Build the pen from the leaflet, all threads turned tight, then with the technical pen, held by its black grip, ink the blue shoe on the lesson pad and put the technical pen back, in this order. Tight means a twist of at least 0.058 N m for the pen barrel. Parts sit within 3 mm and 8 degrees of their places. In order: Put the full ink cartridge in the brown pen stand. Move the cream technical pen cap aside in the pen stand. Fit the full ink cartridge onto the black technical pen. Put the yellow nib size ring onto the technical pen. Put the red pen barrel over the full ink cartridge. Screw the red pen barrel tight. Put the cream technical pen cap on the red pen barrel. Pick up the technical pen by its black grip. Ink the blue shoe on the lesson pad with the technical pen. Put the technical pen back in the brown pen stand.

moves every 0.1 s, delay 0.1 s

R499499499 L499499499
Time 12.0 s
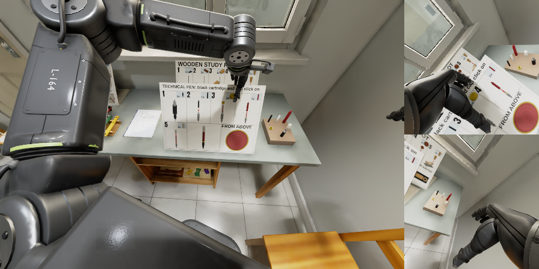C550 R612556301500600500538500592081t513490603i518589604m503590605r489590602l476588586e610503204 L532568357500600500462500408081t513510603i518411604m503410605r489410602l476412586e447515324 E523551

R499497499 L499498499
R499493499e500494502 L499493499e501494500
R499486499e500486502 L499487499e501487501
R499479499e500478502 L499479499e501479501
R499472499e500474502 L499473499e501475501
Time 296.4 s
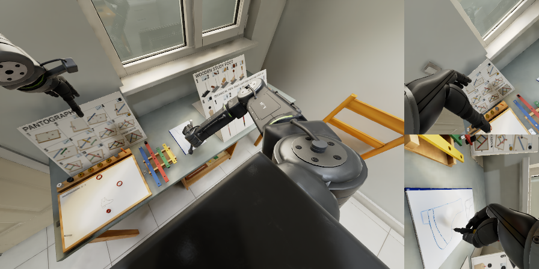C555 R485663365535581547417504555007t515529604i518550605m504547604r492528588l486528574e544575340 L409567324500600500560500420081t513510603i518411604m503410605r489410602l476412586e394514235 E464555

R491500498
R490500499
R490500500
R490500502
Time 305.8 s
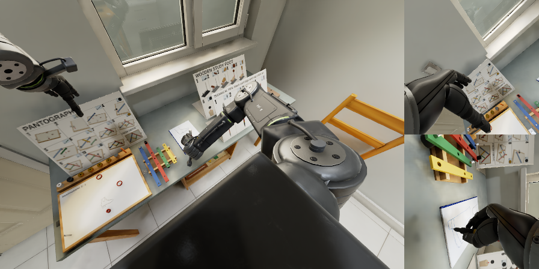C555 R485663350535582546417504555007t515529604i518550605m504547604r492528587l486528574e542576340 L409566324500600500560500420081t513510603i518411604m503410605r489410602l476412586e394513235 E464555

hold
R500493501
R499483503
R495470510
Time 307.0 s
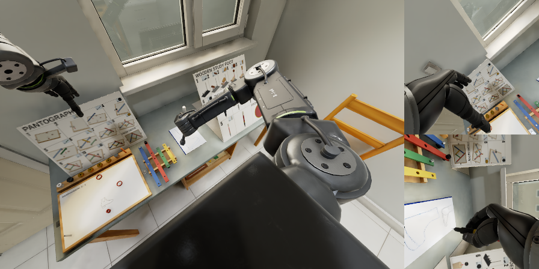C555 R479637363535581547417504555007t515529604i518550605m504547604r492528587l486528574e547561343 L409567324500600500560500420081t513510603i518411604m503410605r489410602l476412586e394513235 E464555

hold
hold
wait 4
R500487499e500492501
R500472499e506482502
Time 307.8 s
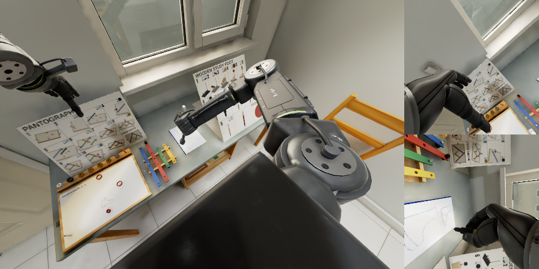C555 R479636363535581547417504555007t515529604i518550605m504547604r492528587l486528574e547560344 L409567324500600500560500420081t513510603i518411604m503410605r489410602l476412586e394513235 E464555

R500452499e511473502
R500438498e514468501
R501429499e515467498
R501425499e514462497
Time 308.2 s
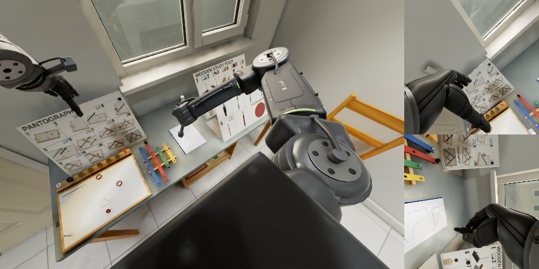C555 R479617363534581547417503555007t515529604i518550605m504547604r492528587l486528574e552550344 L409566324500600500560500420081t513510603i518411604m503410605r489410602l476412586e394513235 E464555

R501425499e513461496
R504427500500499500500e516464494
R515437502500495500500e529473489
R529452506500490499500
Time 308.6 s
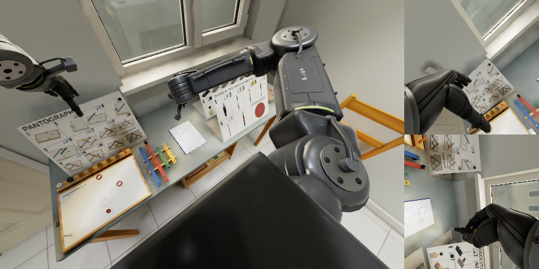C555 R480593364533581548416503553007t515529604i518550605m504547604r492528587l486528574e559538342 L409567324500600500560500420081t513510603i518411604m503410605r489410602l476412586e395514235 E464555

R546472511500484499500
R559486515500480500500
R567496518501478500500
R567499518501478500500
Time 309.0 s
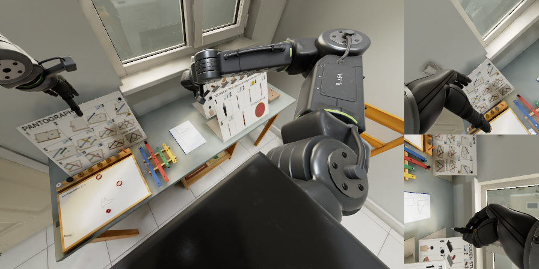C555 R498585369522581554406503534007t515529604i518550605m504547604r492528587l486528574e584542330 L409566324500600500560500420081t513510603i518411604m503410605r489410602l476412586e394513235 E464555

R556499515501481500500
R542499511500486500500
R524499506500492500500
hold
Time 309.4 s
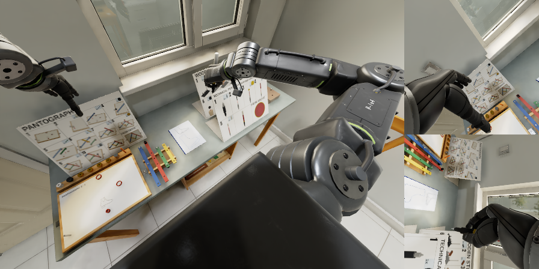C555 R513585374511581557401503516007t515529604i518550605m504547604r492528587l486528574e599550317 L409566324500600500560500420081t513510603i518411604m503410605r489410602l476412586e394513235 E464555

hold
hold
hold
hold
B501497499
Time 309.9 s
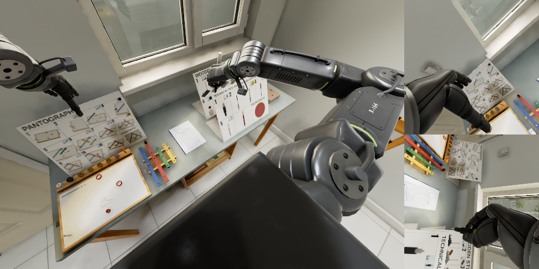C555 R514585374511581557401503515007t515529604i518550605m504547604r492528587l486528574e600551316 L409566324500600500560500420081t513510603i518411604m503410605r489410602l476412586e394513235 E464555

B501491499
B502483498
B504476496
B505469494
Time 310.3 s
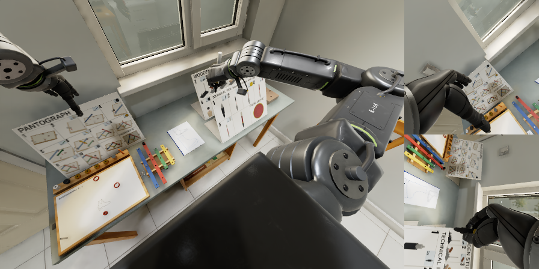C555 R515585375511581558401503515007t515529604i518550605m504547604r492528587l486528574e601551317 L409566325500600500560500420081t513510603i518411604m503410605r489410602l476412586e395513236 E464555

B506463494
B506457493
B507452492
B508447491
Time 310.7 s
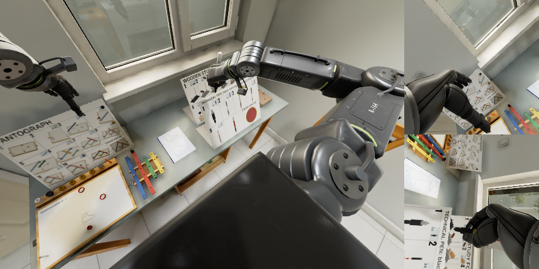C555 R514585374511581557401503515007t515529604i518550605m504547604r492528587l486528574e601551316 L409566324500600500560500420081t513510603i518411604m503410605r489410602l476412586e395513235 E464555

B509443490
B509439489
B510436489
B510434489
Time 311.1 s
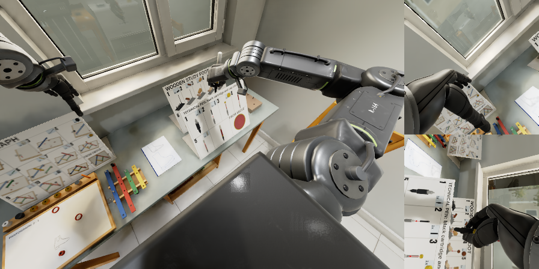C555 R514585374511581557401503515007t515529604i518550605m504547604r492528587l486528574e600551316 L409566324500600500560500420081t513510603i518411604m503410605r489410602l476412586e394513235 E464555

B510433489
B510432489
B510432488
B510433488
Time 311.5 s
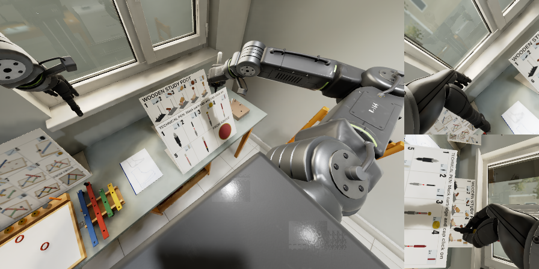C555 R514585374511581557401503515007t515529604i518550605m504547604r492528587l486528574e600551316 L409566324500600500560500420081t513510603i518411604m503410605r489410602l476412586e394513235 E464555

B510435489
B509438490
R499499498 B509441490
B508444490
